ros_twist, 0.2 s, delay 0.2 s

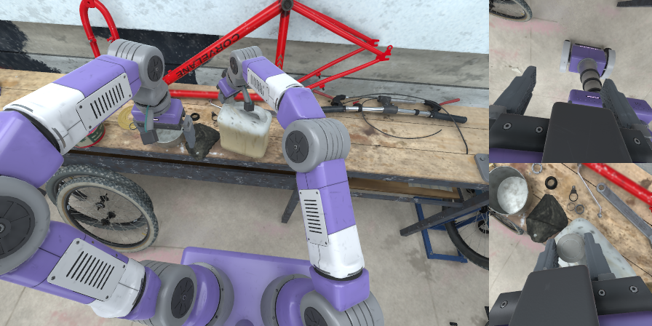R 630 131 271, 33 32 -89, 70 -72 0, 39. L 364 228 381, 0 0 -100, 0 -100 0, 94. Camera 35 7 890, 48 5 -87, 11 -99 0

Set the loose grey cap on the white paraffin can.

right_twist: {linear: {x: 0.000, y: 0.000, z: 0.000}, angular: {x: 0.00, y: 0.00, z: 0.00}}
right_gripper: {position: 0.029}
left_twist: {linear: {x: 0.000, y: 0.000, z: 0.000}, angular: {x: 0.00, y: 0.00, z: 0.00}}
left_gripper: {position: 0.094}
